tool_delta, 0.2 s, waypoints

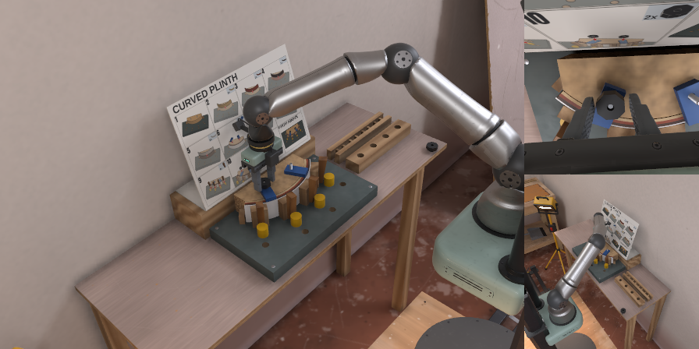R -66 981 1191, -1 100 0, 67 1 74, 43. Base. Camera 1958, -5 63 78, 100 7 0

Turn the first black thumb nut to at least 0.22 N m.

R500500500500500500500 B500500500
